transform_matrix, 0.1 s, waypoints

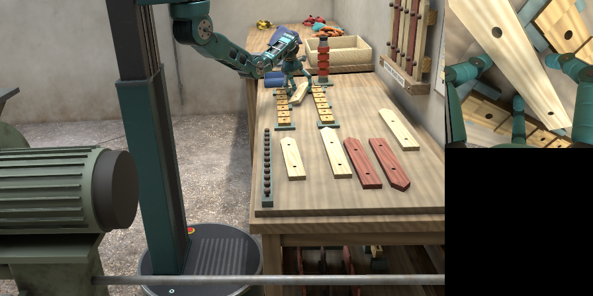R 438 491 806, 24 -7 -97, 25 -96 13, 78, tips 0 -48 152, 41 24 153, -40 23 152. Base. Camera 347 -1400 1401, -13 90 -42, 99 11 -9
matrix: 0.938 0.251 0.240 0.438 0.274 -0.960 -0.065 0.491 0.214 0.127 -0.969 0.806; gripper: 0.078; thumb: 0.000 -0.048 0.152; index: 0.041 0.024 0.153; middle: -0.040 0.023 0.152
base: 0.000 0.000 0.000

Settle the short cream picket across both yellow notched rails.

matrix: 0.937 0.255 0.237 0.438 0.275 -0.960 -0.053 0.491 0.214 0.115 -0.970 0.806; gripper: 0.075; thumb: 0.000 -0.045 0.152; index: 0.039 0.023 0.153; middle: -0.038 0.022 0.152
base: 0.000 0.000 0.001
